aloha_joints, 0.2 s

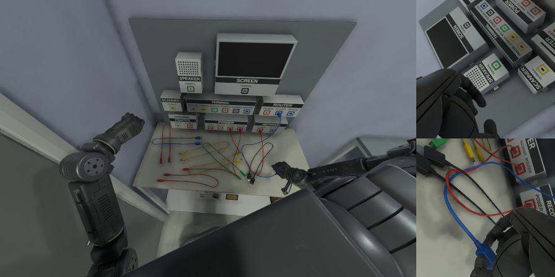R joints -6 85 -65 103 -38 -36 107, 274 -491 893, 4 -35 -94, 99 11 0, 5, tips 15 26 91, 16 50 92, 6 37 55, -8 35 49, -18 34 44. L joints 11 2 -6 129 33 -62 -102, 542 97 1255, 98 6 -17, -6 100 0, 10, tips 14 -23 90, 14 -56 91, 6 -36 62, -8 -33 55, -18 -33 50. Torso joints 930. Base. Head -22 52. Camera 122 -30 1593, 57 -23 -79, -37 -93 0
[0.191, 0.036, -0.111, 2.257, 0.571, -1.074, -1.777, 0.13, 0.014, -0.023, 0.090, 0.014, -0.056, 0.091, 0.006, -0.036, 0.062, -0.008, -0.033, 0.055, -0.018, -0.033, 0.050, -0.102, 1.478, -1.140, 1.799, -0.661, -0.635, 1.864, 0.06, 0.015, 0.026, 0.091, 0.016, 0.050, 0.092, 0.006, 0.037, 0.055, -0.008, 0.035, 0.049, -0.018, 0.034, 0.044, 0.930, 0.000, 0.000, 0.000, -0.377, 0.908]

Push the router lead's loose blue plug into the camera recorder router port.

[0.191, 0.036, -0.111, 2.257, 0.572, -1.074, -1.777, 0.13, 0.014, -0.023, 0.090, 0.014, -0.056, 0.091, 0.006, -0.036, 0.062, -0.008, -0.033, 0.055, -0.017, -0.033, 0.049, -0.105, 1.473, -1.139, 1.773, -0.730, -0.594, 1.894, 0.00, 0.015, 0.030, 0.089, 0.016, 0.045, 0.089, 0.006, 0.037, 0.055, -0.008, 0.035, 0.049, -0.017, 0.034, 0.045, 0.930, 0.000, 0.000, 0.000, -0.377, 0.908]
